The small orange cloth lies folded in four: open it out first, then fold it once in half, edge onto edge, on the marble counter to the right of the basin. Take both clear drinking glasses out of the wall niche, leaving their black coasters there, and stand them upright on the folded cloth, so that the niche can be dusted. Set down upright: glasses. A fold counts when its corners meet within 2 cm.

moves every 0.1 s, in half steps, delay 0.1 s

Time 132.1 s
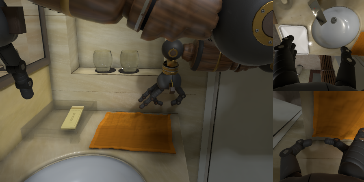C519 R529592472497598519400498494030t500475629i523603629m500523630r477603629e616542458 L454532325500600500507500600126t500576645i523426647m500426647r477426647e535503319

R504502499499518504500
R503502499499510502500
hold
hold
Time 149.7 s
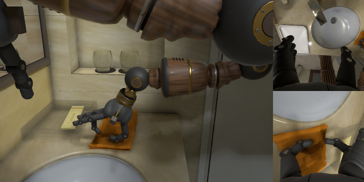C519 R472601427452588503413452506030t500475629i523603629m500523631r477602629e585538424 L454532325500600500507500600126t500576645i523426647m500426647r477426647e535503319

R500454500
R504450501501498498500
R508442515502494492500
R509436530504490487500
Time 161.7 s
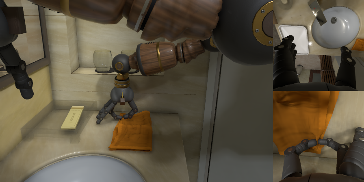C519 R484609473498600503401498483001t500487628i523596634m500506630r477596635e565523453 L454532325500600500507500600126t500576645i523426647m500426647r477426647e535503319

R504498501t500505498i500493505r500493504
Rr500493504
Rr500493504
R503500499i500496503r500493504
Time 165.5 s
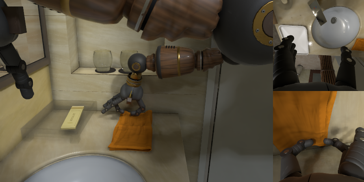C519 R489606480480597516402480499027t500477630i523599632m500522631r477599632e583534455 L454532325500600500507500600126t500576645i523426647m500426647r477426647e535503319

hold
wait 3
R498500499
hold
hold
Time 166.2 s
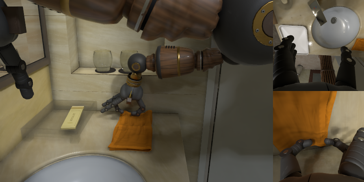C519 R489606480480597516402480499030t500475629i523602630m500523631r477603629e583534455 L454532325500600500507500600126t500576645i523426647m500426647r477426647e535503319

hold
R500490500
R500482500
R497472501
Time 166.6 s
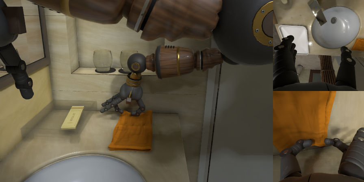C519 R488605480480597516402480499030t500475629i523602630m500523631r477603629e583534455 L454532325500600500507500600126t500576645i523426647m500426647r477426647e535503319

R498462499
R498452499
R500450494
R503448471497498501500
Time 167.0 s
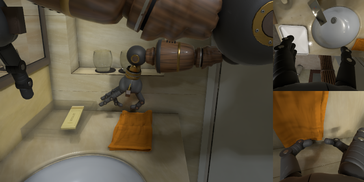C519 R488597480480597516402480499030t500475629i523602630m500523631r477603629e584534456 L454532325500600500507500600126t500576645i523426647m500426647r477426647e535503319

R507450445495496503500
R509456423494494505500
R510460409494492506500
R513462405492492506500
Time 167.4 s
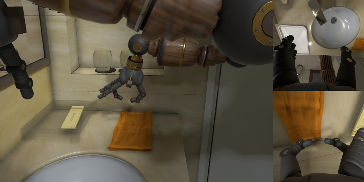C519 R489586469477597513403477497030t500475629i523602630m500523631r477603629e587537452 L454532325500600500507500600126t500576645i523426647m500426647r477426647e535502319

R510462407492492506500
R509466411494492506500
R509468417494492506500
R509474438494494505500
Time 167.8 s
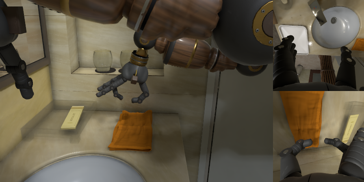C519 R491578448471596506404472492030t500475629i523602630m500523631r477603629e591540438 L454532325500600500507500600126t500576645i523426647m500426647r477426647e535502319

R506482460
R502492480498498499500
hold
hold
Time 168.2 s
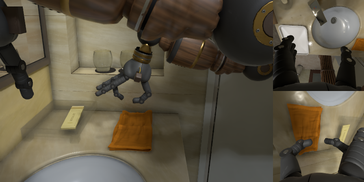C519 R492574438469595503405470490030t500475629i523602630m500523631r477603629e592541430 L454532325500600500507500600126t500576645i523426647m500426647r477426647e535502319

hold
Rm500501500
Rt500495506i500497502m500506506r500496503
Rt500479516i500490508m500522515r500488510
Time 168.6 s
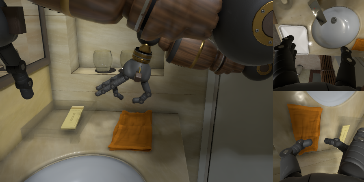C519 R492574438470595502405470490031t500475630i523601630m500523631r477603629e592541431 L454532325500600500507500600126t500576645i523426647m500426647r477426647e535503319

Rt500466517i500480513m500539516r500481513
Rt500458509i500483510m500542508r500479513
Rr500485508
Rt500480498i500498500m500513498r500494502
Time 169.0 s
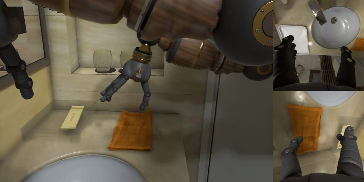C519 R492574438470595502405470490111t500438647i523578646m500566648r477579646e592541431 L454532325500600500507500600126t500576645i523426647m500426647r477426647e535503319

Rt500491498r500501498
Ri500504497
R501498503502500501500t500503499i500496498m500496500r500497498
R504488520511500499500t500512500i500488498m500488500r500489498
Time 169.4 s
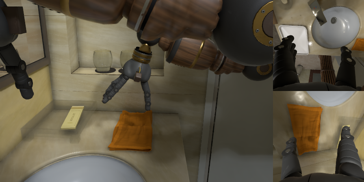C519 R492574438470595502405470490126t500425645i523574648m500573646r477573649e592541431 L454532325500600500507500600126t500576645i523426647m500426647r477426647e535503319

R508476540523498499500m500488500
R510462562534496498500t500508500i500494498m500496500
R514454576543494497500t500500499i500498499m500498499
R514452584547494496500t500499499m500499500r500499499
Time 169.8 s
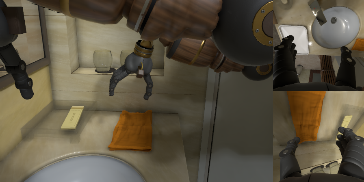C519 R494568449470593521405474482108t500436646i523561647m500562647r477561647e592541431 L454532325500600500507500600126t500576645i523426647m500426647r477426647e535503319

R515452586548496494500t500501500
R515450586550496495500i500499500m500498500
R515450586549494497500t500506501i500497500m500496500r500497500
R516454583547494496500t500502500i500501500m500501500r500501500
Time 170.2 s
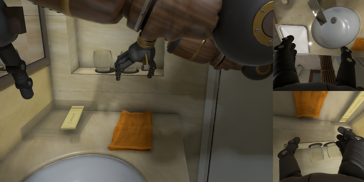C519 R497557469472581552405487470106t500436645i523560647m500560647r477560647e592541432 L454532325500600500507500600126t500576645i523426647m500426647r477426647e535502319

R514458576543496497500i500501500m500501500r500501500
R509466557534498498500m500502500
R507478538523498499500
R503490518511498497500
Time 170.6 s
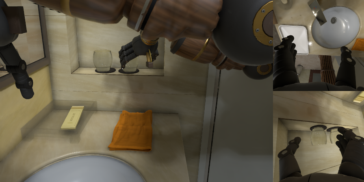C519 R500548484472564572406498465104t500438645i523560647m500560647r477560647e595542437 L454532325500600500507500600126t500576645i523426647m500426647r477426647e535502319

hold
R500500500
R502500501
R501500503t500501500i500499500m500499500r500499500
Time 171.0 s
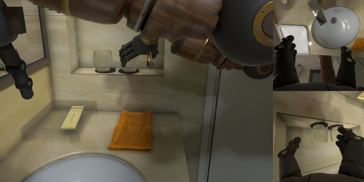C519 R500547485473562574406500465104t500438645i523560647m500560647r477560647e596542438 L454532325500600500507500600126t500576645i523426647m500426647r477426647e535503319

R495506515
R488514532
R484520545
R481520553
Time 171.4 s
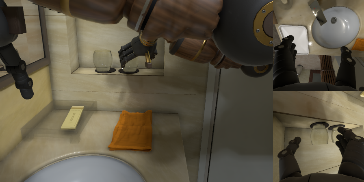C519 R498550490473562574406501465103t500439645i523559647m500560647r477560647e595542442 L454532325500600500507500600126t500576645i523426647m500426647r477426647e535503319

R481514548
R482508543
R486502540
R486500538
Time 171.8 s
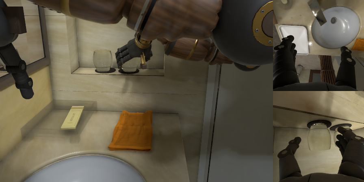C519 R494553501473562574406500465103t500439645i523559647m500560647r477560647e593539452 L454532325500600500507500600126t500576645i523426647m500426647r477426647e535503319

R487500534
R492500527
R495500515
hold
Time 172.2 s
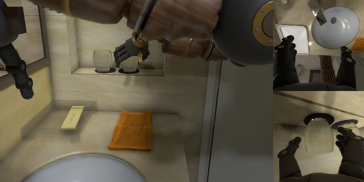C519 R492553508473562574406500465103t500439645i523559647m500560647r477560647e591537458 L454532325500600500507500600126t500576645i523426647m500426647r477426647e535503319

hold
Rt500503500i500497500m500496500r500496500
Ri500498500m500498500r500498500
Ri500497500m500497500r500497500
Rt500503500m500498500r500498500
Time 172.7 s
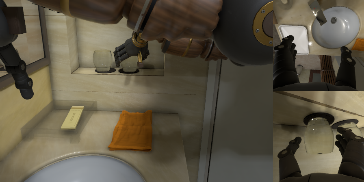C519 R492553508473562574406500465099t500440645i523558647m500557647r477557647e591536458 L454532325500600500507500600126t500576645i523426647m500426647r477426647e535503319

Rt500509501i500495501m500495501r500494501
Rt500501500i500499500m500499500r500498500
Rt500504500i500496500m500497500r500497500
Rt500501500i500496500m500496500r500496500
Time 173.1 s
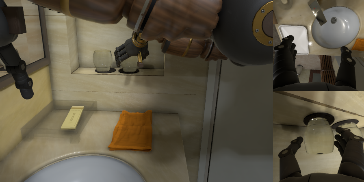C519 R492553508473562574406500465092t500445646i523555647m500554647r477553647e591536458 L454532325500600500507500600126t500576645i523426647m500426647r477426647e535503319

Rt500502499i500496500m500496500r500495500
Rt500502499i500495500m500495500r500495500
Rt500503500i500496500m500496500r500495500
Rt500503500i500496500m500496500r500495500
Rt500503500i500495500m500495500r500495500
Rt500504500r500495500
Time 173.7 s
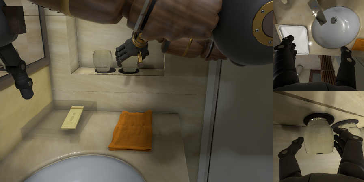C519 R492553508473562574406500465082t500448645i523548647m500548647r477546647e591536458 L454532325500600500507500600126t500576645i523426647m500426647r477426647e535503319

Rt500504500i500495500m500495500r500495500
Rt500499500i500495500m500501500r500495500
Rt500499500i500495500r500499500
Ri500495500r500501500
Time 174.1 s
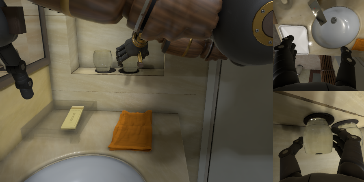C519 R492553508473562574406500465079t500449645i523542647m500546647r477541647e591536458 L454532325500600500507500600126t500576645i523426647m500426647r477426647e535503319

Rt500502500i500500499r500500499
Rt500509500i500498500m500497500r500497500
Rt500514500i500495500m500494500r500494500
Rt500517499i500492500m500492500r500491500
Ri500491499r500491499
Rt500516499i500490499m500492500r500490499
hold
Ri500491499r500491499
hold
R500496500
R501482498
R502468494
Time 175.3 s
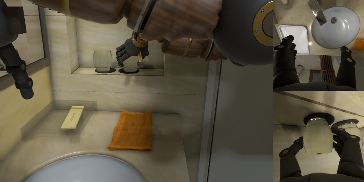C519 R492553508473562573406500465075t500452645i523540647m500545647r477541647e591536458 L454532325500600500507500600126t500576645i523426647m500426647r477426647e535503319

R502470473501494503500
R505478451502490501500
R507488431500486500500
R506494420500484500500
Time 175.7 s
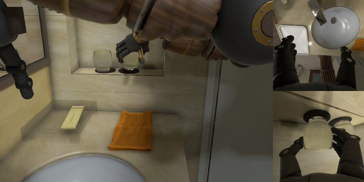C519 R492548502469562573408500461074t500453645i523540647m500545647r477538646e591538455 L454532325500600500507500600126t500576645i523426647m500426647r477426647e535503319

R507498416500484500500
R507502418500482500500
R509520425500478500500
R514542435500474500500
